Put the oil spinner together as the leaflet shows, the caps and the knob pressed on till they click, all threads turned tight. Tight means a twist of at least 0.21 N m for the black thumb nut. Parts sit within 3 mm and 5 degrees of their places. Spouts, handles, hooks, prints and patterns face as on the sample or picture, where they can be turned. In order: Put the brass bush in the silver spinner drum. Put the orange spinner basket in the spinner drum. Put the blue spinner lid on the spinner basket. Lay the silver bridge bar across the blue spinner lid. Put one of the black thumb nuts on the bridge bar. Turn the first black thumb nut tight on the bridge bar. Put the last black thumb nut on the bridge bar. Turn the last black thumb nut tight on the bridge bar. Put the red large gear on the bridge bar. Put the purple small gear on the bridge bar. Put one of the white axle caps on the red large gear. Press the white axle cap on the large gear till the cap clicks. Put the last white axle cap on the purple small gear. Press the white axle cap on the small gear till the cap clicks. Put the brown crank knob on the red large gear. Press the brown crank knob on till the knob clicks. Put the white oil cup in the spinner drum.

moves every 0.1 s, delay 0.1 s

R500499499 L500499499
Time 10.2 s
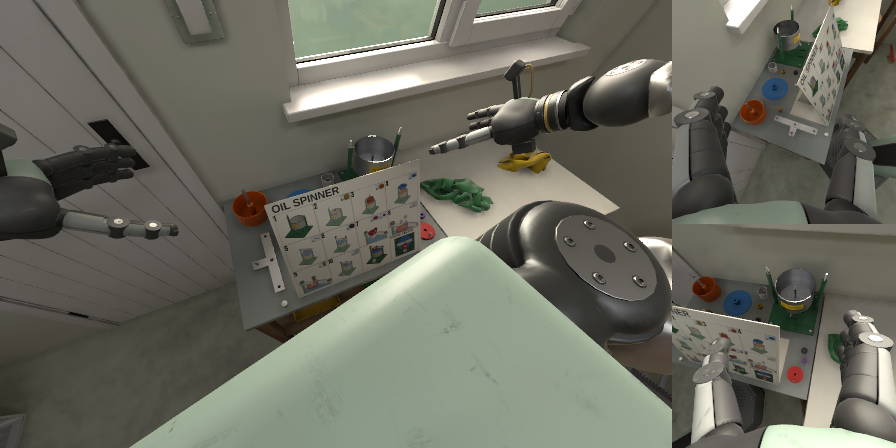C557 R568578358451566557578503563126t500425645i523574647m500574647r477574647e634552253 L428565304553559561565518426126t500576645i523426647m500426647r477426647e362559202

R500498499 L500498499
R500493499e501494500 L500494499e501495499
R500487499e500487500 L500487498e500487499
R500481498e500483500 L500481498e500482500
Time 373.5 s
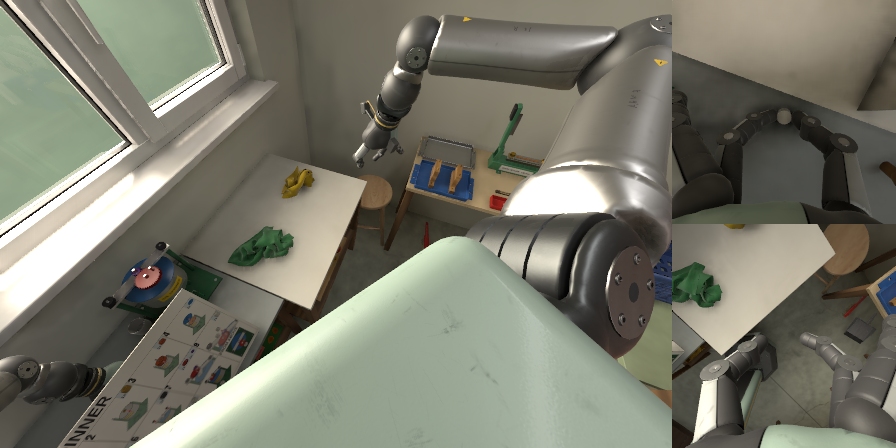C557 R525613380486597522585500553037t500472645i523602629m500526646r477602629e601534334 L362706242529596497489500401014t500517645i523398629m500485647r477398630e368582201

Lt500489495i500506505m500517492r500506505
Li500506505r500508506
Lt500488496i500506505m500517493r500506504
L501493500t500489496i500506505r500504503
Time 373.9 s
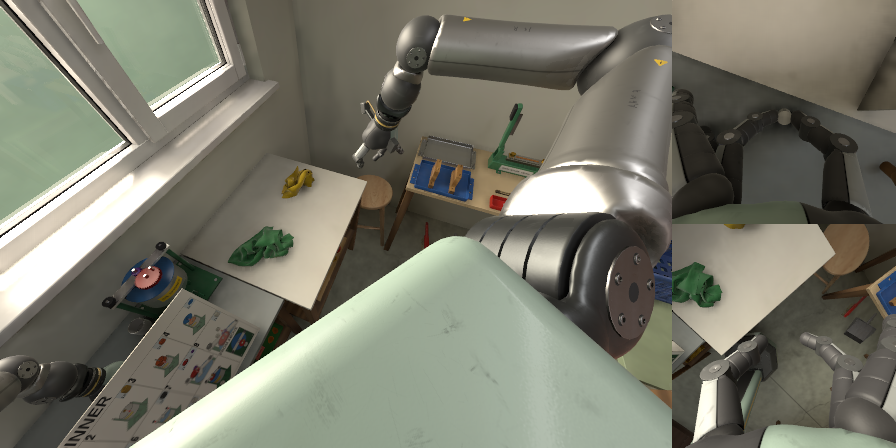C557 R525613380486597522585500553037t500472645i523602629m500526646r477602629e601534334 L362706242529596497489500401011t500516644i523404634m500487645r477410639e368582201

L501482501i500507505
L500470505i500507504r500499499
L500461512i500506504
L501455520500501499500i500507504
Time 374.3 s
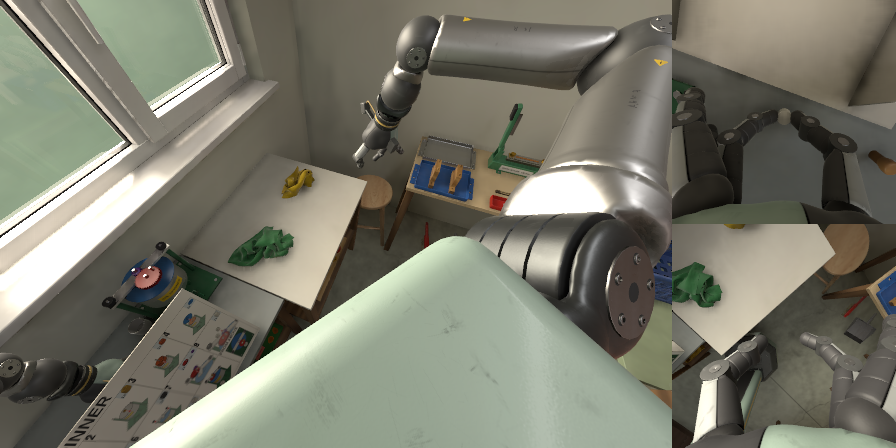C557 R525613380486597522585500553037t500472645i523602629m500526646r477602629e601534334 L362694245529596497489500401011t500516644i523412640m500487645r477412640e366576197

L501452527i500507504r500503502
L501450531500498500500i500504502r500504503
L501452532500494500500i500504502
L501453532500490500500i500503501r500501500e496484511
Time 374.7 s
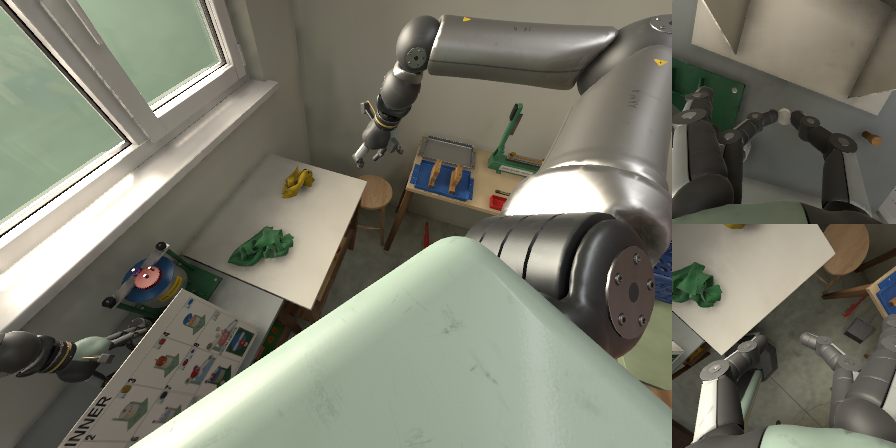C557 R525613380486597522585500553037t500472645i523602629m500526646r477602629e601534334 L362674257529596498493500400011t500516644i523418643m500487645r477414642e364569198

L501453533500487500500i500503501r500497498e496481513
L501453534500485500500e496478515
L501456536500485500500i500502501e497473519
L499462540500485499500e497477529
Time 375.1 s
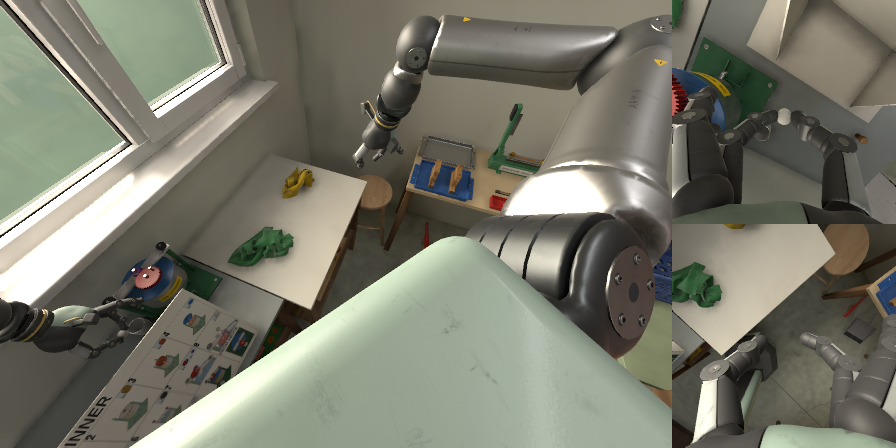C557 R525613380486597522585500553037t500472645i523602629m500526646r477602629e601534334 L362657270528596503511500401011t500516644i523421644m500487645r477414642e363562202

L496469547500485499500e501481537
L496483548500486499500e504488541
L498496545500488500500
L502505538500490500500
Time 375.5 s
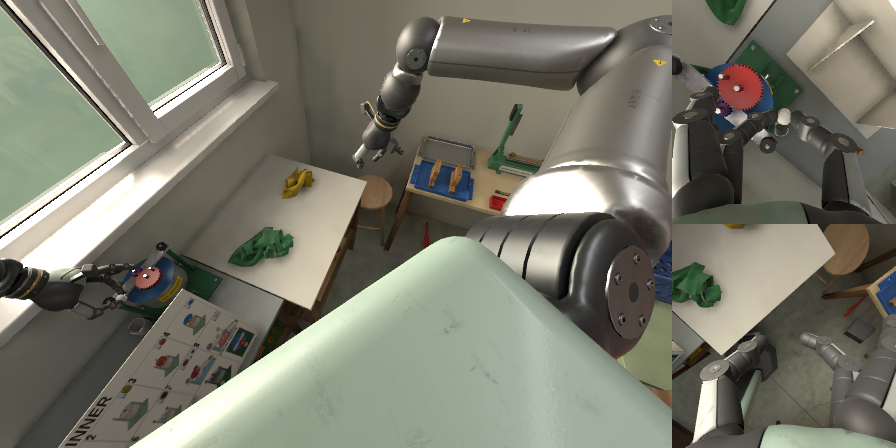C557 R525613379486597522585500553037t500472645i523602629m500526646r477602629e601534334 L360646292528596509534500406011t500516644i523422645m500487645r477413642e364554219

L505508528501494500500
L505506515501497500500
L503502505
hold
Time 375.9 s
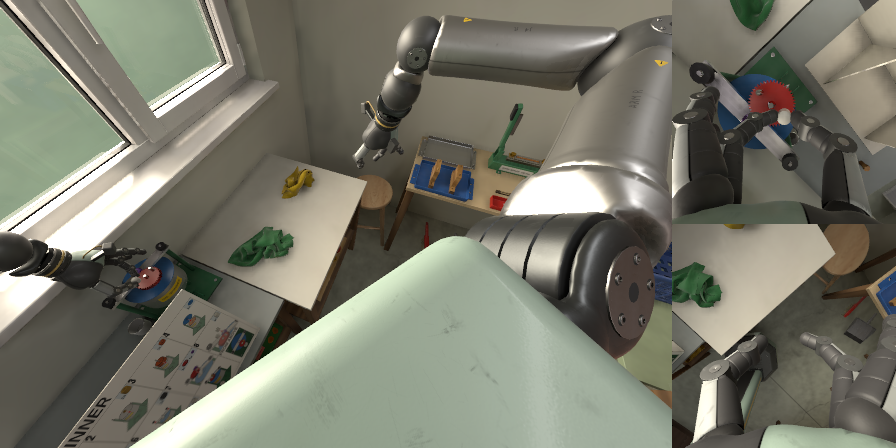C557 R525613379486597522585500553037t500472645i523602629m500526646r477602629e601534333 L362649301527596511540500408011t500516644i523422645m500487645r477413642e366556226

hold
hold
L500500500
L500500503
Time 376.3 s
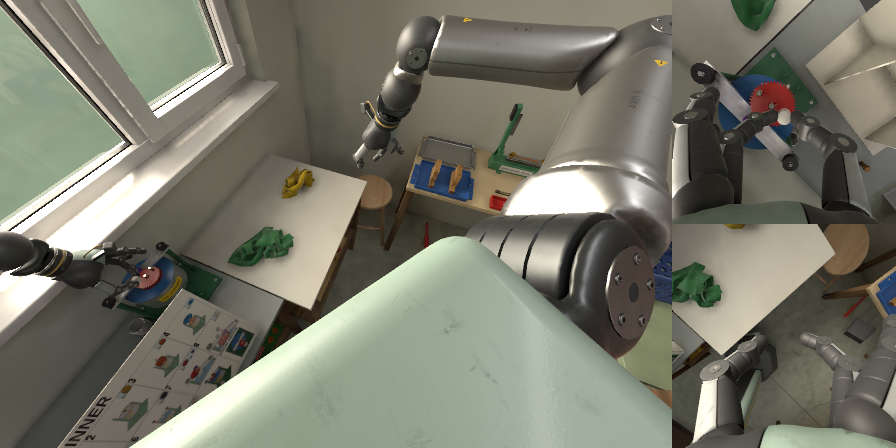C557 R525613379486597522585500553037t500472645i523602629m500526646r477602629e601534334 L362649301527596512540500408011t500516644i523422645m500487645r477413642e366556226

L501500504
L501500504
L501500504
L501500504
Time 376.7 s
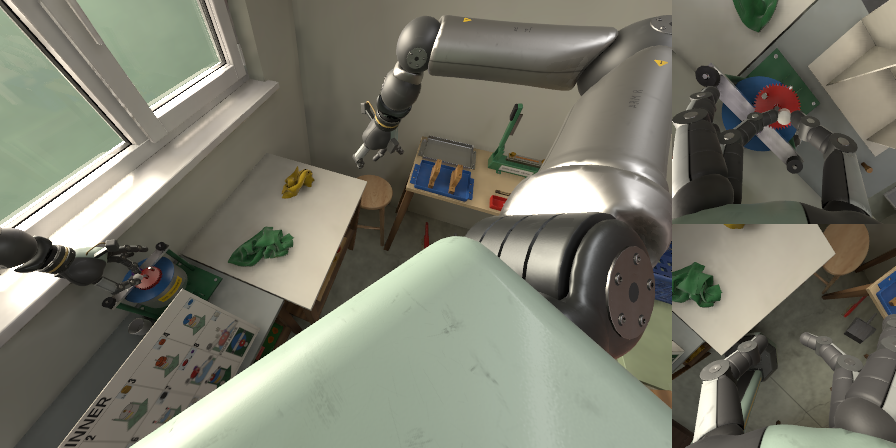C557 R525613379486597522585500553037t500472645i523602629m500526646r477602629e601534333 L362649303527596512540500408011t500516644i523422645m500487645r477413642e366557228

L501501504
L501501504
L501501503
L501503501
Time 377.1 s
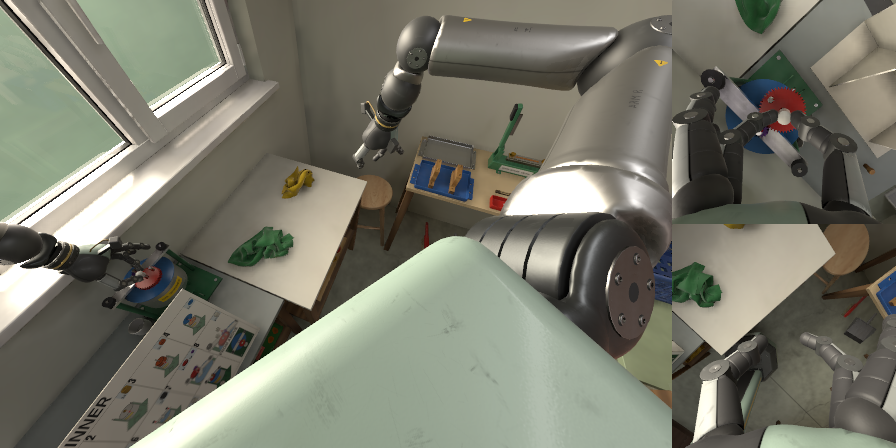C557 R525613379486597522585500553037t500472645i523602629m500526646r477602629e601534333 L362650306527596512540500408011t500516644i523422645m500487645r477413641e367557231

L501504499
L500504498
L500504498
L500505499
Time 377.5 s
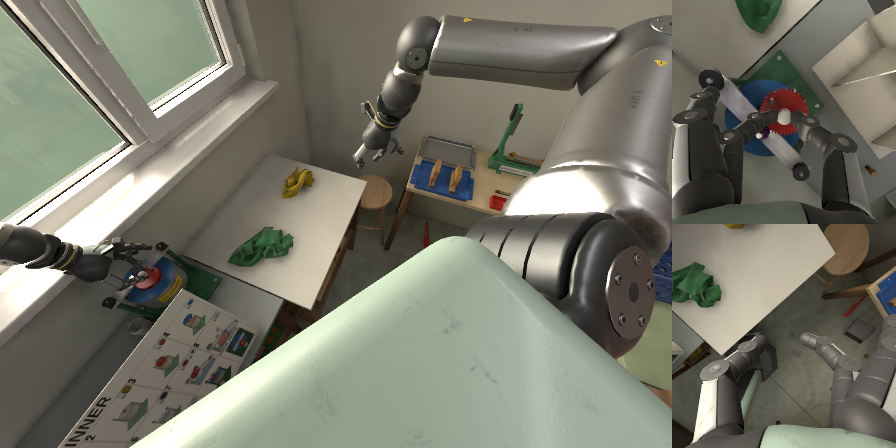C557 R525613379486597522585500553037t500472645i523602629m500526646r477602629e601534333 L362652306527596512540500408011t500516644i523422645m500487645r477413641e368558232

L501505499
L501504499
L501504499
L501505498
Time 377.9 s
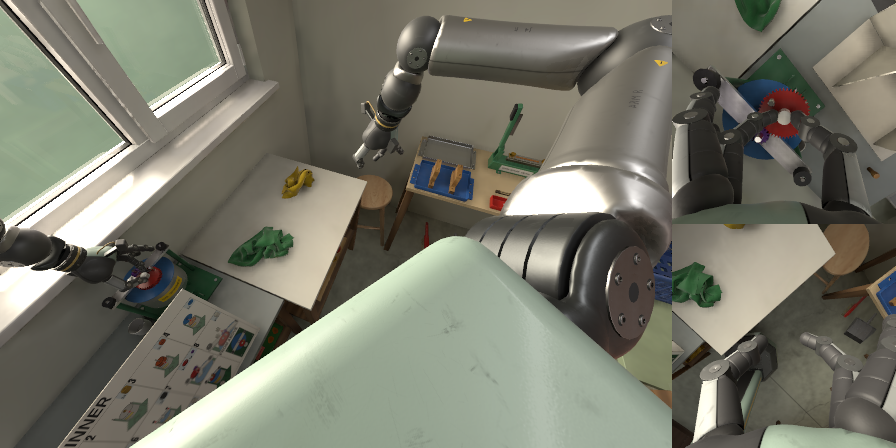C557 R525613379486597522585500553037t500472645i523602629m500526646r477602629e601534333 L362654306527596512540500408011t500516644i523422645m500487645r477413641e368559232

L501505498
L500498499
L500498499
hold
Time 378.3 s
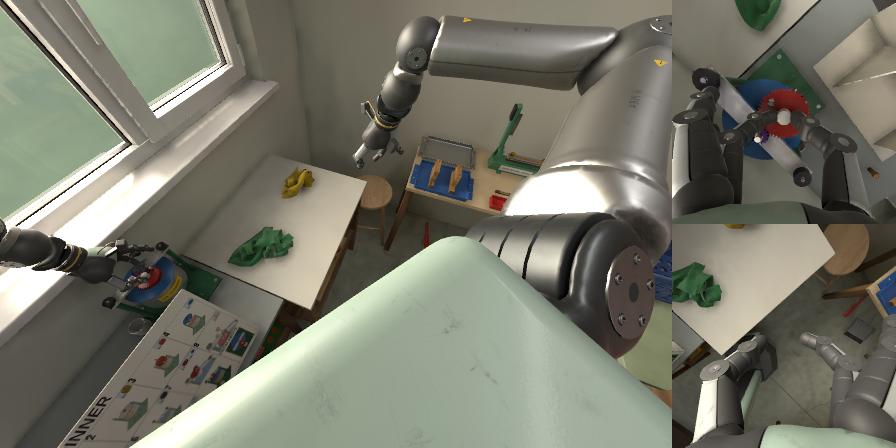C557 R525613379486597522585500553037t500472645i523602629m500526646r477602629e601534334 L361654306527596512540500408011t500516644i523422645m500487646r477413641e368559233

hold
hold
hold
Lt500494498m500510496r500499499
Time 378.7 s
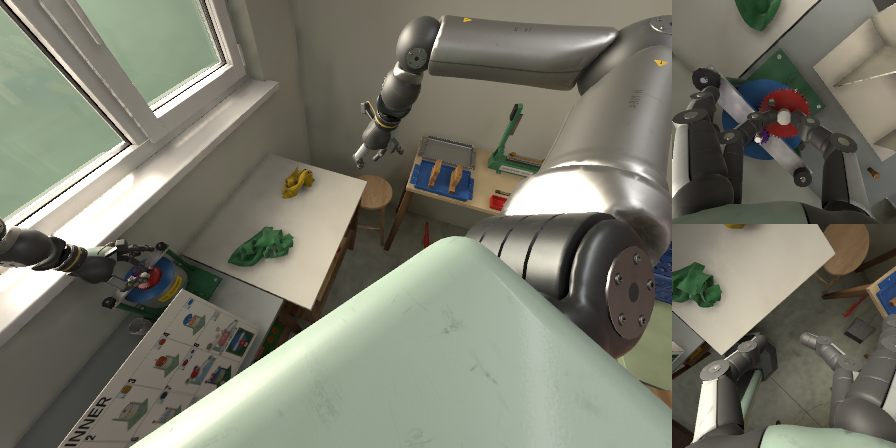C557 R525613379486597522585500553037t500472645i523602629m500526646r477602629e601534334 L362654306527596512540500408011t500516644i523422645m500487646r477413641e368559232

Lt500499500m500501500r500499500
Lt500501500m500499500
Lr500499499
Lt500501500m500499500
